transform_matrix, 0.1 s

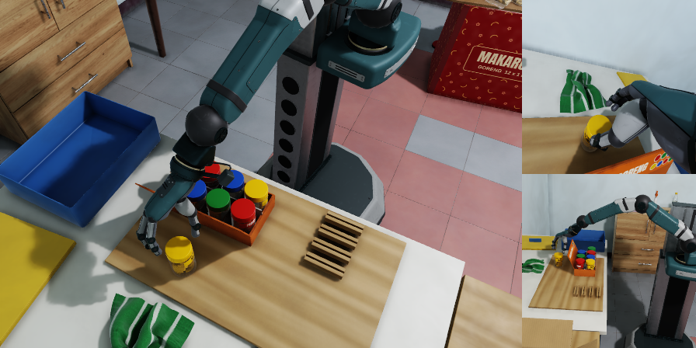R 55 -759 909, 27 -16 -95, -41 -91 4, 64, tips 15 7 125, 22 86 126, 4 87 126. Base. Camera 429 -975 1632, -37 49 -79, 79 61 0
matrix: 0.868 -0.414 0.274 0.055 -0.383 -0.909 -0.163 -0.759 0.317 0.037 -0.948 0.909; gripper: 0.064; thumb: 0.015 0.007 0.125; index: 0.022 0.086 0.126; middle: 0.004 0.087 0.126
base: 0.000 0.000 0.000

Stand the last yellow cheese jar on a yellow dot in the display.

matrix: 0.868 -0.416 0.273 0.055 -0.384 -0.909 -0.162 -0.759 0.315 0.036 -0.948 0.888; gripper: 0.065
